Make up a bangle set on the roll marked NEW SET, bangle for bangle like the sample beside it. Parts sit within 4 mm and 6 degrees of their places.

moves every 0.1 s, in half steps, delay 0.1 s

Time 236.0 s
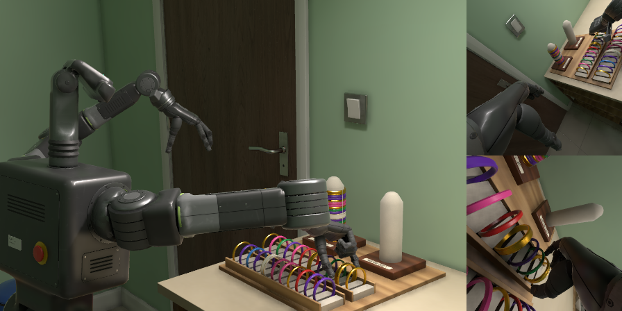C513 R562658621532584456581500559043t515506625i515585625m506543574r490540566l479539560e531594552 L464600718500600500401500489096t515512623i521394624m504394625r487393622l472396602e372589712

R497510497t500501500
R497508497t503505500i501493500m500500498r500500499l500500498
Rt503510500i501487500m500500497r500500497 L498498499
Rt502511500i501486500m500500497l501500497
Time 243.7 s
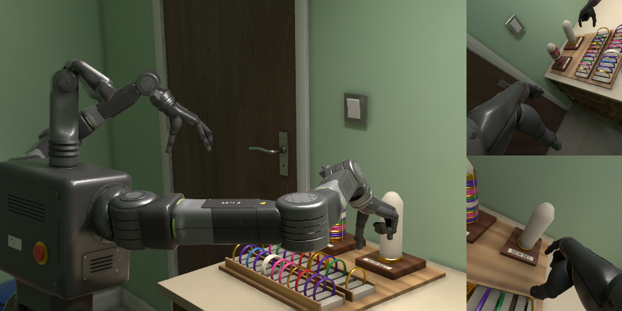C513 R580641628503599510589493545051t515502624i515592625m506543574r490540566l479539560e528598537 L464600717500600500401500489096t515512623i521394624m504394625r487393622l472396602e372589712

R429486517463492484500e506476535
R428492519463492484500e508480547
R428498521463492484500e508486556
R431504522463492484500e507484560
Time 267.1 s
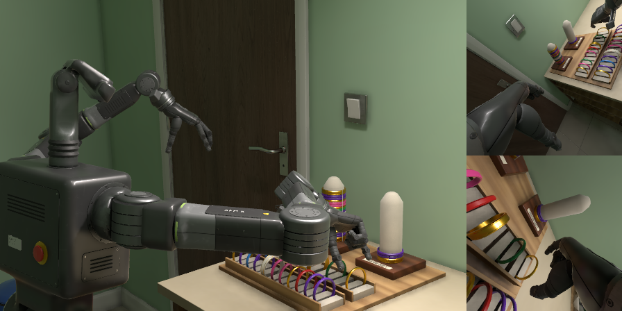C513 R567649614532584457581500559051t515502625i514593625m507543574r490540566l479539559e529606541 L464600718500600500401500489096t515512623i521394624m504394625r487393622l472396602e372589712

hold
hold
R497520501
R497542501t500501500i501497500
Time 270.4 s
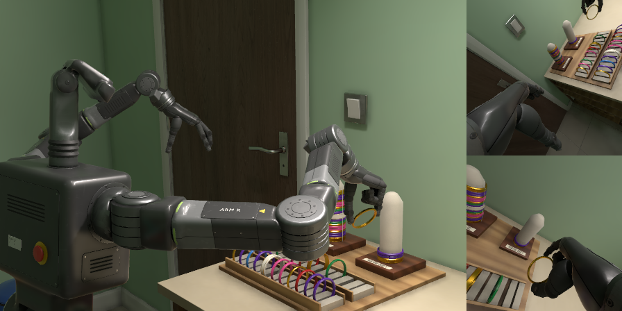C513 R575622623504600505589495545043t515507624i515584625m507545562r490543556l478541551e529601537 L464600717500600500401500489096t515512623i521394624m504394625r487393622l472396602e372589712

R540454544537508516500
R542462549537510516500
R543470551537510516500
R545482552535510515500e506502542
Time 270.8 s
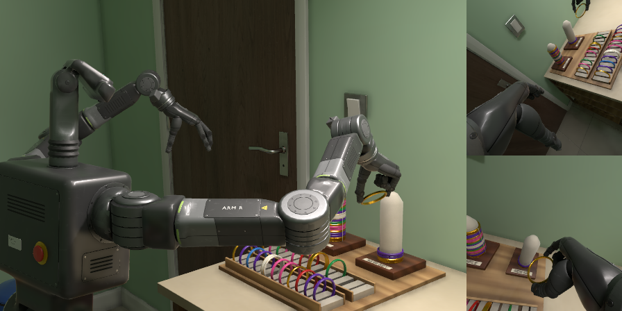C513 R584614633492595530593495537043t515507624i515584625m507545562r490543556l478541551e530600544 L464600717500600500401500489096t515512623i521394624m504394625r487393622l472396602e372589712

R547490553535510515500e505502544
R546498555537510516500
R544508554535508515500
R537514545530508511500
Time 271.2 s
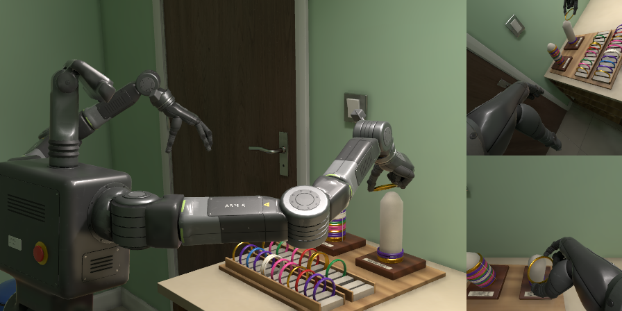C513 R593612646484583553595499531043t515507624i515584625m507545562r490543556l478541551e531601553 L464600717500600500401500489096t515512623i521394624m504394625r487393622l472396602e372589712

R527512533523506508500
R513506516514504504500
R502500505
hold
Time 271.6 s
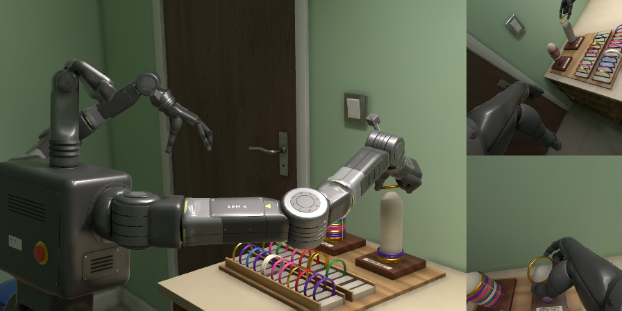C513 R598615652481574565596500528043t515507624i515584625m507545562r490543556l478541551e531604560 L464600718500600500401500489096t515512623i521394624m504394625r487393622l472396602e372589712

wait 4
R496496500
hold
R496496500
hold
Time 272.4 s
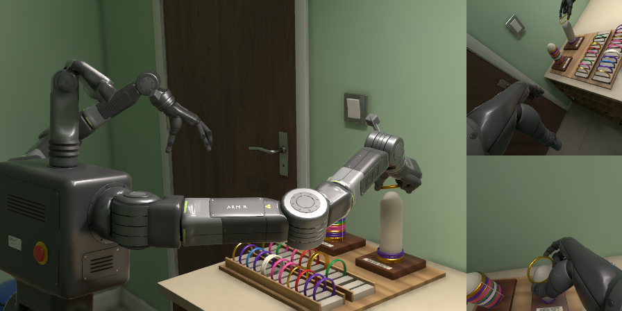C513 R598614652482574565596500527043t515507624i515584625m507545562r490543556l478541551e531604559 L464600717500600500401500489096t515512623i521394624m504394625r487393622l472396602e372589712

hold
hold
R498512499504500500500
R499528497509500500500
R499538497511500500500
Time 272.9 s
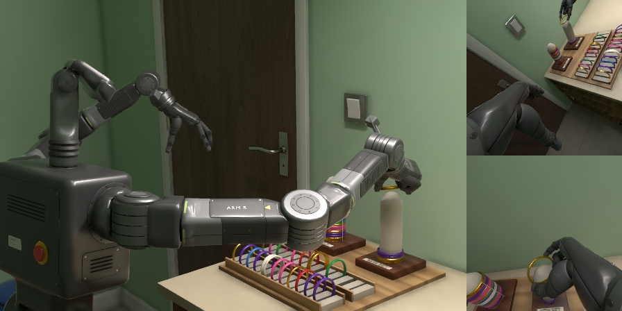C513 R598616652482573566596499528043t515507624i515584625m507545562r490543556l478541551e531604559 L464600718500600500401500489096t515512623i521394624m504394625r487393622l472396602e372589712

R499534497511500500500
R498528495518498504500
R500522491525498507500
R500520489531500509500
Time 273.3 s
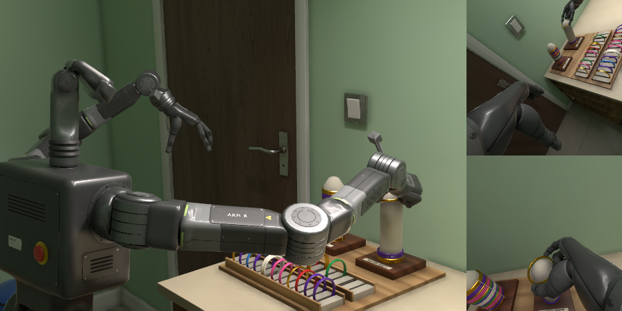C513 R598623652480565573596498528043t515507624i515584625m507545562r490543556l478541551e531610555 L464600718500600500401500489096t515512623i521394624m504394625r487393622l472396602e372589712

R499524493531500509500
R497536497522500505500
R498548499
R496566500
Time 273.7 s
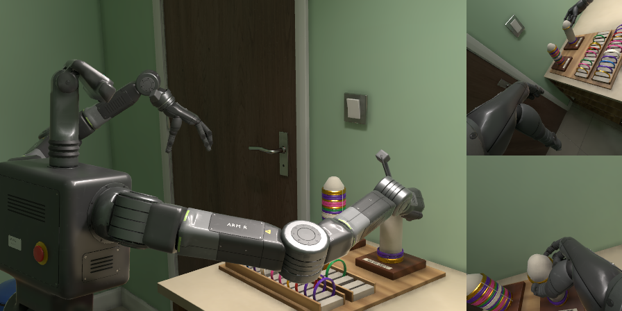C513 R599629651477551583596498528043t515507624i515584625m507545562r490543556l478541551e529618551 L464600717500600500401500489096t515512623i521394624m504394625r487393622l472396602e372589712

R496580500
R496586500
R498580499
R498566499
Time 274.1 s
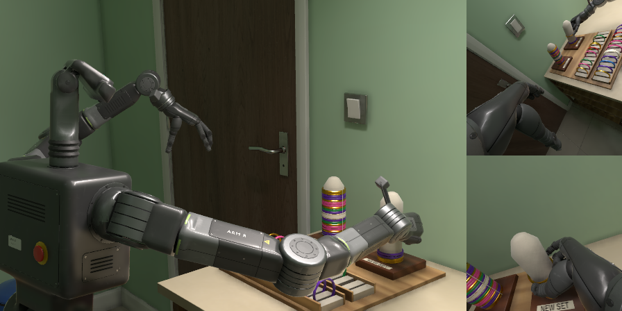C513 R598646651477551583596498528043t515507624i515584625m507545562r490543556l478541551e527625552 L464600718500600500401500489096t515512623i521394624m504394625r487393622l472396602e372589712

R496552500t501509500i500491500
R496532500t500503500i500497500
R497518501t500499500i500501500
R498506499i500501500
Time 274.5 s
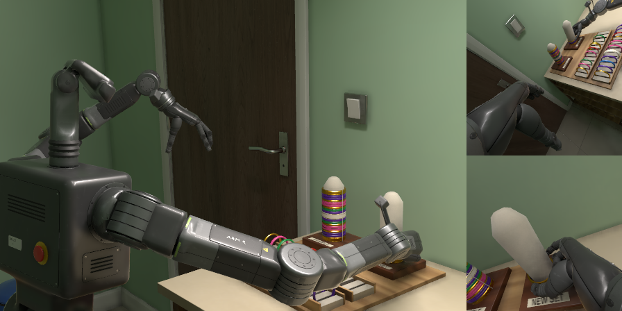C513 R598656651477550583596498528044t515507624i515585625m507545562r490543556l478541551e526631554 L464600717500600500401500489096t515512623i521394624m504394625r487393622l472396602e372589712

Rt500498500i500502500
Rt500498500i500502500
Rt500495500i500506500m500499502r500499501l500499501
Rt500496500m500499506r500499502l501498503
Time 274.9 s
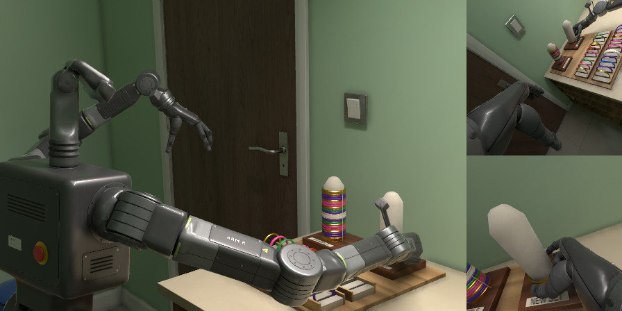C513 R598657651477550583596498528047t515504624i515588625m507545562r490543556l478541551e525631554 L464600717500600500401500489096t515512623i521394624m504394625r487393622l472396602e372589712

Rt500498500r500498506l501498505
Rm500500506r500499504
R498494499m500500506r500499507
Rm500500505r500499505l500500502
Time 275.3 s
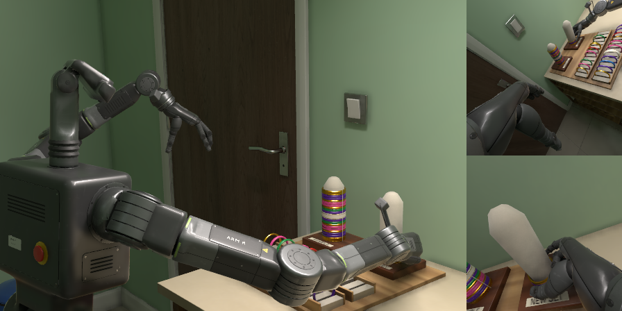C513 R598657651477551583596498528052t515501624i515593625m507544570r490541561l479539556e525631554 L464600717500600500401500489096t515512623i521394624m504394625r487393622l472396602e372589712

Rr500499503
Rm500500502r500500501l500500502
Rr500500501
Rl500500502
R500492489498500499500
R506484470493500497500
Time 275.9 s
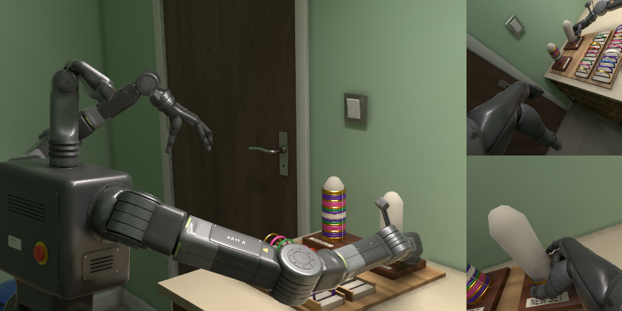C513 R599656651477551583596498528052t515501624i515593625m507544574r490540566l478539559e526631554 L464600717500600500401500489096t515512623i521394624m504394625r487393622l472396602e372589712

R508474451483498493500
R506466441473496486500
R493462440468494484500
R476460444463492484500
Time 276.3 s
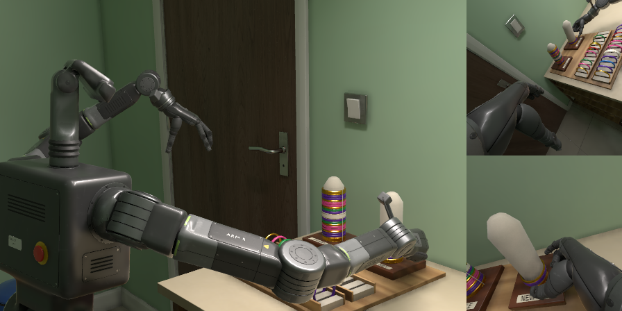C513 R600653643479560577596496529052t515501624i515593625m507544574r490540566l478539559e527626548 L464600717500600500401500489096t515512623i521394624m504394625r487393622l472396602e372589712

R458460451463492484500
R447460462463494484500
R438462473463494484500
R430466485463492484500
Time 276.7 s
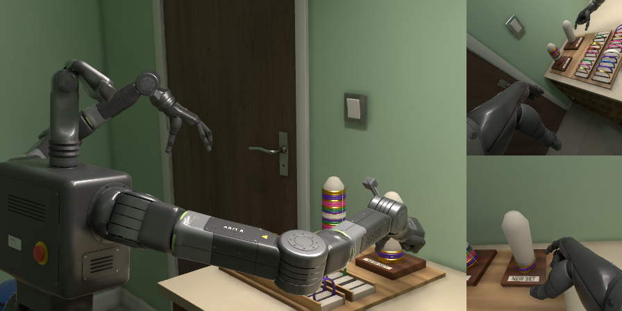C513 R594646632484580558594493535052t515501624i515593625m507544574r490540566l478539559e527616536 L464600717500600500401500489096t515512623i521394624m504394625r487393622l472396602e372589712

R426472500463492484500
R424478515463492484500
R424482528463492484500
R425486537463494484500
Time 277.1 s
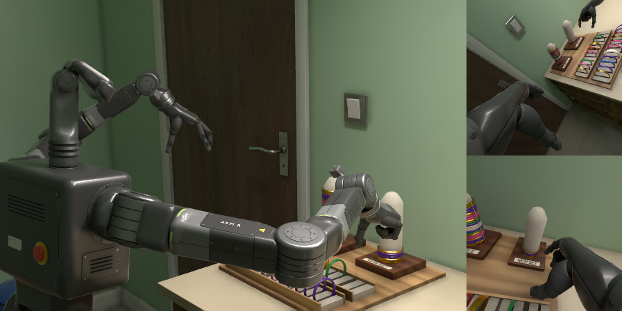C513 R580641630493593536591492541052t515501624i515593625m507544574r490540566l478539559e527611532 L464600717500600500401500489096t515512623i521394624m504394625r487393622l472396602e372589712

R427488542463494484500
R428490545463492484500
R430492546463492484500
R429494548463494484500
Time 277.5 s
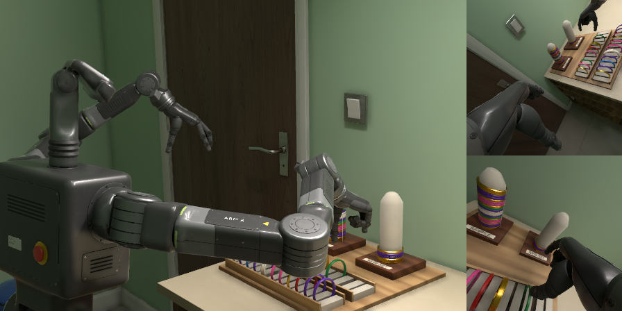C513 R567640636503599511588492547052t515501624i515593625m507544574r490540566l478539559e529611543 L464600718500600500401500489096t515512623i521394624m504394625r487393622l472396602e372589712

R430496546464494482500
R431496544464494482500
R431500544463494484500
R430508546463494484500e491482601
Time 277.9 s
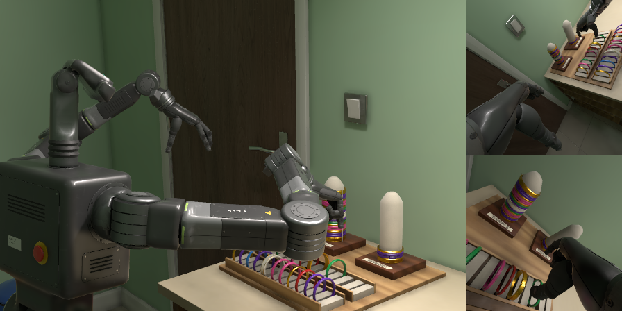C513 R553639645515598486585494552052t515501624i515593625m507544574r490540566l478539559e531609560 L464600718500600500401500489096t515512623i521394624m504394625r487393622l472396602e372589712

R436522542463494484500e486474592
R445536535463494484500e482468586
R464544523471494487500e484472567
R480542511482496492500e489480541
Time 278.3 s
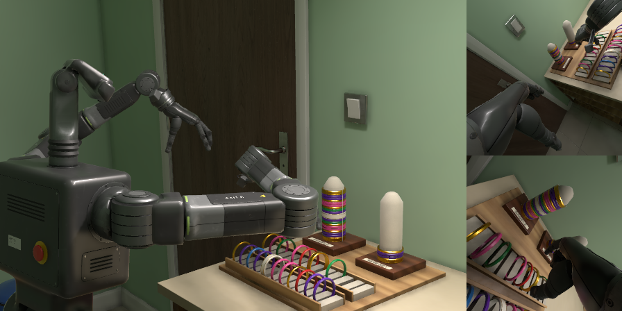C513 R541643652527589463582498557052t515501624i515593625m507544574r490540566l478539559e528604580 L464600718500600500401500489096t515512623i521394624m504394625r487393622l472396602e372589712

R493530501491498496500e494486519
hold
R499502497
hold
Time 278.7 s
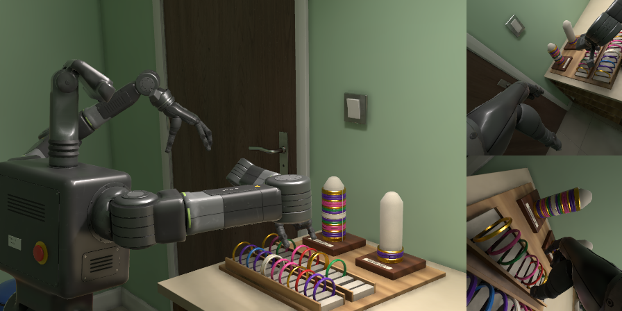C513 R538650654532584455581500559052t515501624i515593625m507544575r490540566l478539559e526601585 L464600718500600500401500489096t515512623i521394624m504394625r487393622l472396602e372589712

hold
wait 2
R501500498
hold
hold
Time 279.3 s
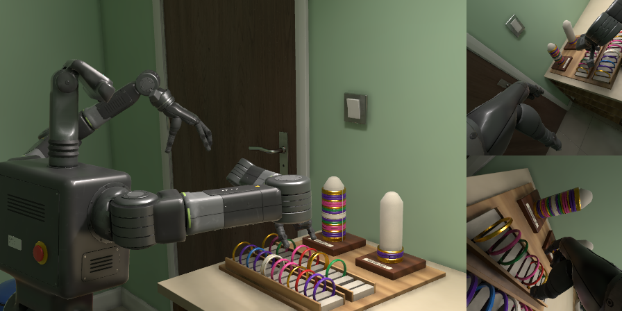C513 R538650654532584456581500559052t515501624i515593625m507544574r490540566l478539559e526601585 L464600718500600500401500489096t515512623i521394624m504394625r487393622l472396602e372589712

hold
R499520497502502501500e498500504
R499540497502506501500t500503500i500496500e497500507
R499546497t500508500i500490500e497508507
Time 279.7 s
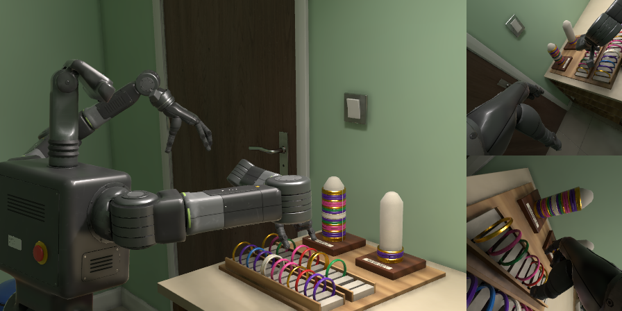C513 R539651654531584456581500558052t515501624i515593625m507544574r490540566l478539559e526601585 L464600718500600500401500489096t515512623i521394624m504394625r487393622l472396602e372589712

R498538499t500512500i500488500e498514506
R498524499t500503500i500496500l501500500
R499512497t501507500i501493500m500500498r500500498l501500498
Rt503512500i501488500m500500497r500500497
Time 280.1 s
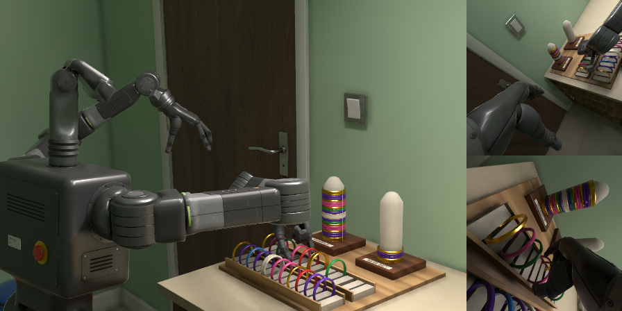C513 R538659654530584455583500556042t513507624i515585625m507544574r490540566l478539559e526603586 L464600718500600500401500489096t515512623i521394624m504394625r487393622l472396602e372589712

Ri501487500m500500497r500500497l501500497
Rt502513500m500500497r500500497
Rm500500497r500500497l501500498
Rm500500497r500500497l500500498
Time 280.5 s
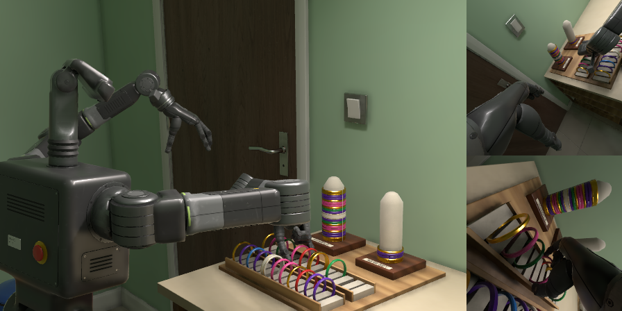C513 R539660654530584456582500557042t514507624i515585625m507544570r490540562l479539556e526603586 L464600718500600500401500489096t515512623i521394624m504394625r487393622l472396602e372589712

R499488497m500500497r500500497l500500498
R501470498
R501444498507502503500m500500497r500501497l500501498
R500424496518504508500
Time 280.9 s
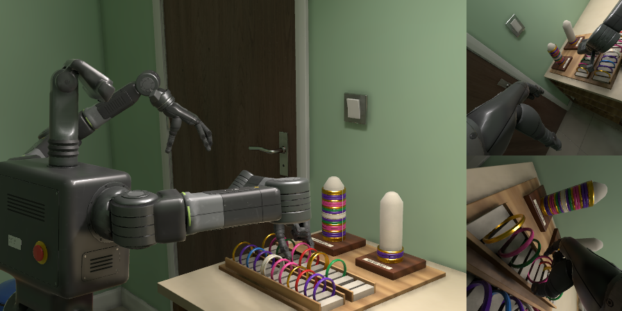C513 R539657654530584456583500556042t515507625i515585625m507544567r490540559l479539554e526602586 L464600718500600500401500489096t515512623i521394624m504394625r487393622l472396602e372589712

R508412492529506513500m500500497l500501498
R517412490535508515500r499501499
R530416491537510516500
R543422492536510518500m500501499r500501499l500501499
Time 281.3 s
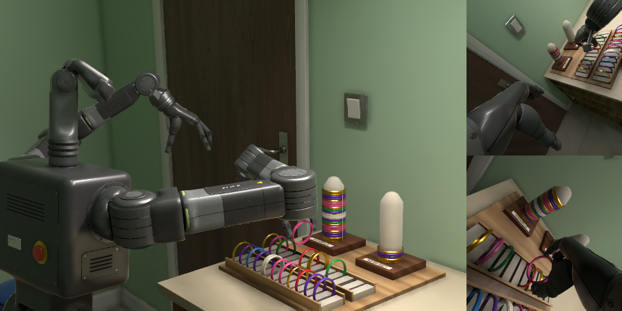C513 R541640653520594473585497552042t516507625i515585625m507544564r490541557l479541552e528596577 L464600718500600500401500489096t515512623i521394624m504394625r487393622l472396602e371589712

R554430491534508517500
R563438490535508515500
R568444490537508516500r499501499
R569450491537508516500
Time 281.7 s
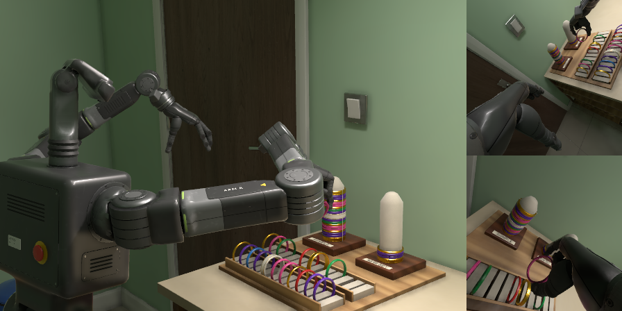C513 R552627653508600496589495546042t516507625i515585625m507545563r490542556l478541551e530594566 L464600718500600500401500489096t515512623i521394624m504394625r487393622l472396602e372589712

R574454491537508516500
R576460491537508516500
R576464491537508516500
R578468490537510516500
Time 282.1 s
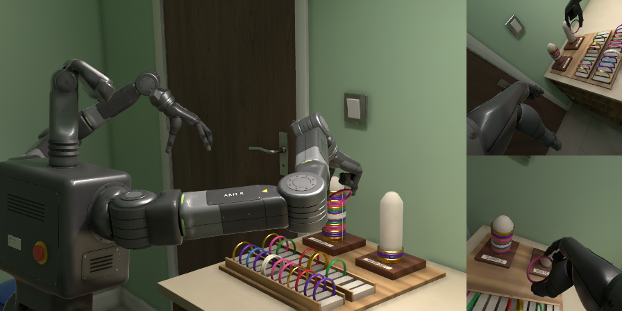C513 R567618653496598521592495540042t516507625i515585625m507545563r489542556l478542551e531595558 L464600718500600500401500489096t515512623i521394624m504394625r487393622l472396602e372589712

R580474491537510514500
R582482492537510514500
R584488493537508516500
R581498494535508515500
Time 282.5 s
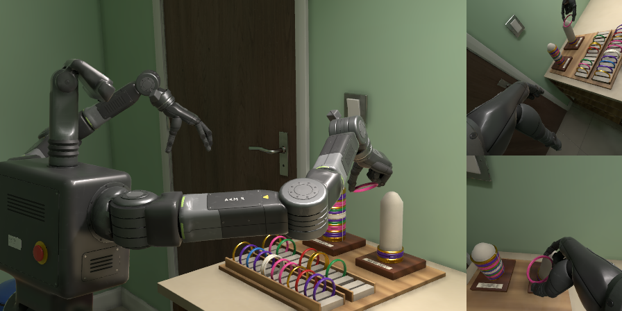C513 R583614652487588546595497532042t516507625i515585625m507545563r489542556l478542551e531597555 L464600717500600500401500489096t515512623i521394624m504394625r487393622l472396602e372589712

R570502494532508512500
R553506494525508509500
R534504497517504507500
R513500499507502503500
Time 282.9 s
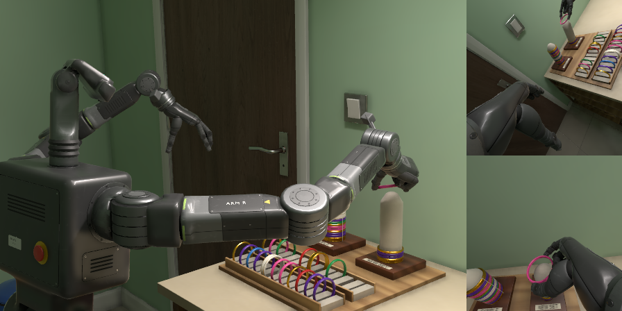C513 R597614652482576563596500528042t516507625i515585625m507545563r489542556l478542551e531601558 L464600717500600500401500489096t515512623i521394624m504394625r487393622l472396602e372589712

Rt500513499r500501500
hold
hold
hold
hold
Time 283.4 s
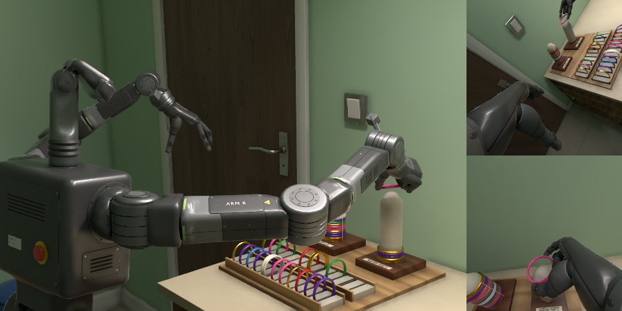C513 R598614652482574564596500527042t515508624i515585626m507545563r490543556l478542551e531601559 L464600717500600500401500489096t515512623i521394624m504394625r487393622l472396602e372589712

R495496502
hold
hold
hold
R496514498503500499500
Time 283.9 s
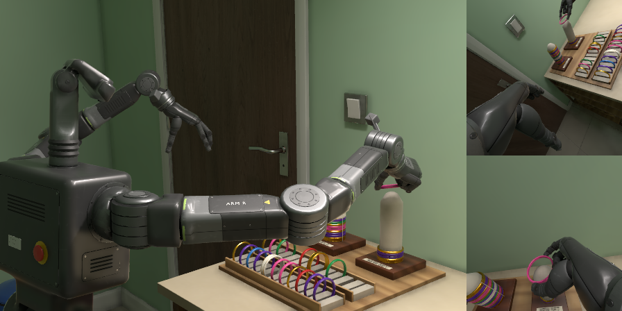C513 R598614652482574564596500527042t515508624i515585626m507545563r490543556l478542551e531601559 L464600717500600500401500489096t515512623i521394624m504394625r487393622l472396602e372589712

R497530497
R500538496504500500500
R499532497506498501500
R498526495516498503500
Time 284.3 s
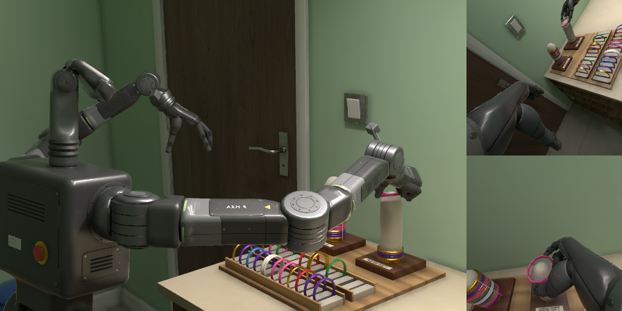C513 R598620652482573566596499527042t515508624i515585626m507545563r490543556l478542551e531604557 L464600717500600500401500489096t515512623i521394624m504394625r487393622l472396602e372589712

R500520491525500507500
R500522489534500508500
R499526493534500508500
R498536495522500505500
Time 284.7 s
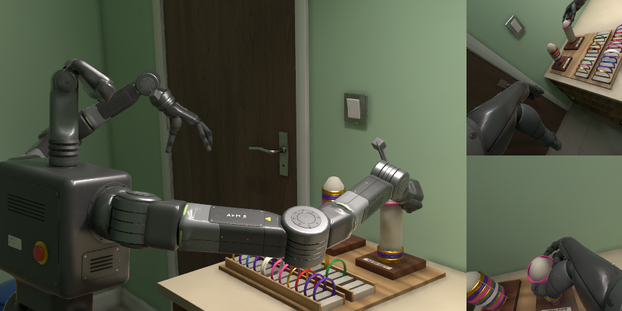C513 R598625651478559578596499528042t515508624i515585626m507545563r490543556l478542551e530611552 L464600717500600500401500489096t515512623i521394624m504394625r487393622l472396602e372589712

R498546499
R497562501
R496576500
R496578498
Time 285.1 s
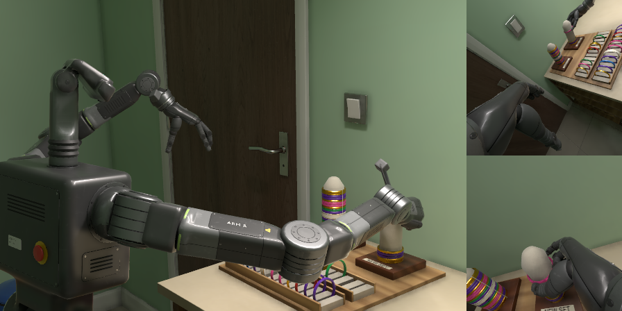C513 R598636651477553581596499528042t515508624i515585626m507545563r490543556l478542551e529618550 L464600718500600500401500489096t515512623i521394624m504394625r487393622l472396602e372589712

R498574499
R497564501
R497548501t500509500i500490500
R496530500t500503500i500497500
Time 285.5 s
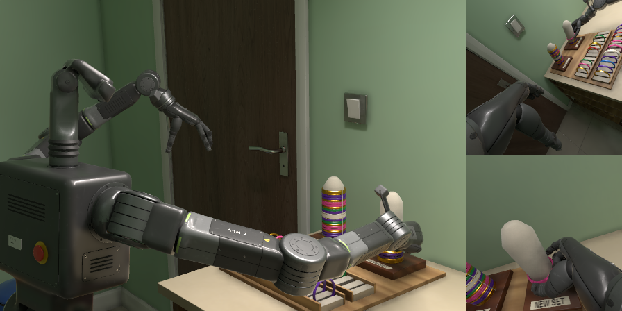C513 R599651651477553582596499528042t515508624i515585626m507545563r490543556l478542551e527625552 L464600717500600500401500489096t515512623i521394624m504394625r487393622l472396602e372589712

R496516500t500499500i500501500
R496504498t500499500
R498500499t500498500i500502500
Rt500498500i500502500
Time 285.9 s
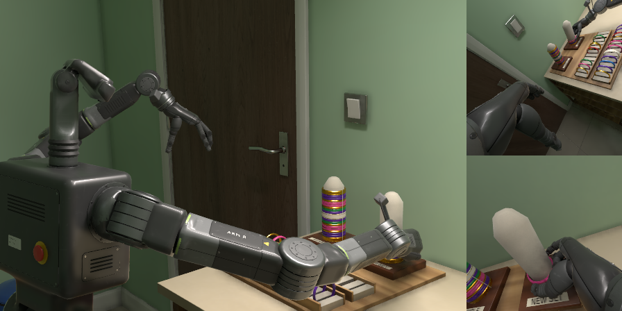C513 R598655651477553581596499528045t515506624i515587626m507545563r490543556l478542551e527627553 L464600717500600500401500489096t515512623i521394624m504394625r487393622l472396602e372589712

Rt500495500i500505500m500500502r500499501l500499501
Rt500496500m500499505r500500503
Rm500500506r500499504l501498505
R498492488498500499500m500500506r500497505l501499504
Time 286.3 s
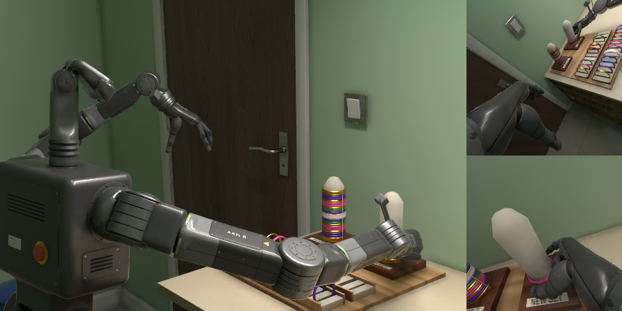C513 R598655651477553581596499528051t515502624i515592626m507544566r490543558l478541552e527627553 L464600717500600500401500489096t515512623i521394624m504394625r487393622l472396602e372589712

R505484469494500498500m500500506r500498506
R507474449485498494500l500500502
R502464435474496489500m500499503r500501503
R485456428468494484500r500500502l500500502
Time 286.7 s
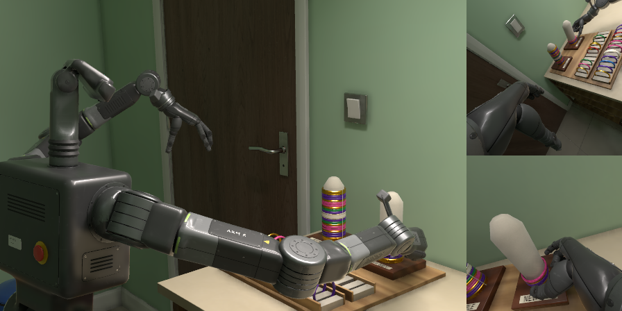C513 R600652644478560577596498529052t515501624i515592626m507544573r490540564l478539556e527625549 L464600717500600500401500489096t515512623i521394624m504394625r487393622l472396602e372589712

R461454433466492483500
R437456449463492484500l501500502
R420460468461494483500
R411468494463492484500
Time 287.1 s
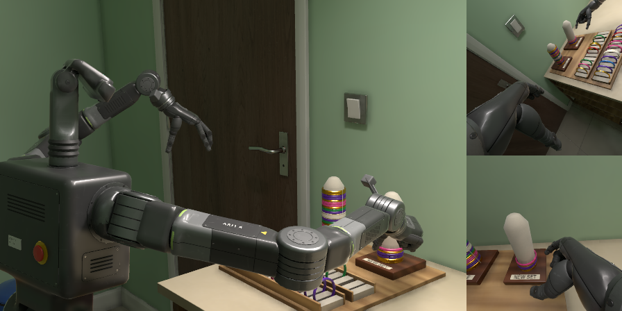C513 R592645631484579559594494534051t515501624i515592626m507543574r490540566l479539558e527614534 L464600717500600500401500489096t515512623i521394624m504394625r487393622l472396602e372589712

R407474518463492484500l500500501
R410480542463492484500
R414484557463492484500
R417488564463492484500
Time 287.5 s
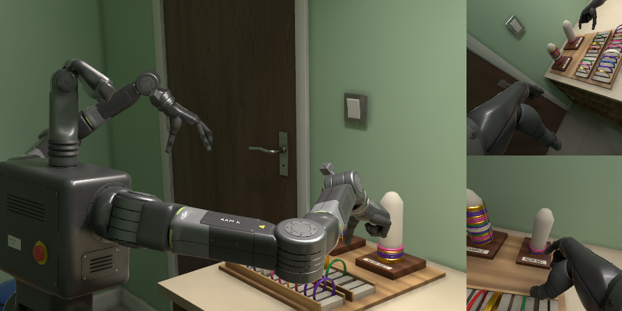C513 R574641634492593537591492540051t515501624i515592626m507543574r490540566l479539559e526610531 L464600717500600500401500489096t515512623i521394624m504394625r487393622l472396602e372589712

R419490567463492484500e522492586
R419492565464492482500e518488595
R419492567464492482500
R419492567464494482500
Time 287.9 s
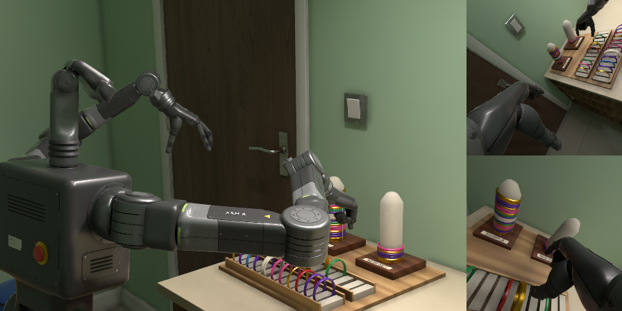C513 R559640646502599512588492546051t515501624i515592626m507543574r490540566l478539560e530608547 L464600718500600500401500489096t515512623i521394624m504394625r487393622l472396602e372589712

R419496567461494483500
R420496563461494483500
R420496563463492484500
R419500565463492484500
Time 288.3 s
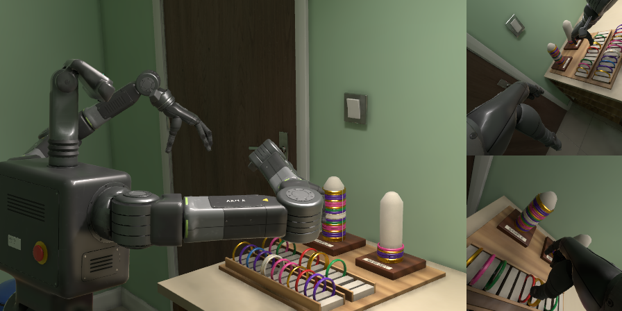C513 R543639658515598487585494552051t515501624i515592626m507543574r490540566l478539560e530605571 L464600718500600500401500489096t515512623i521394624m504394625r487393622l472396602e372589712

R419508565464494482500e458460626
R430522557466494483500e453452608
R443536547468494484500e450466596
R460544531474496489500e456482570
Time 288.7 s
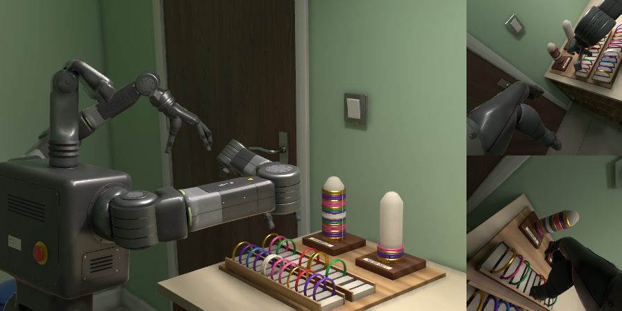C513 R529642670527589464582498557051t515501624i515592626m507543574r490540566l478539560e522598595 L464600718500600500401500489096t515512623i521394624m504394625r487393622l472396602e372589712

R479546513485496494500e473494543
R497528503494498498500e488500517
R501514498e498508506
R501502498500500500500
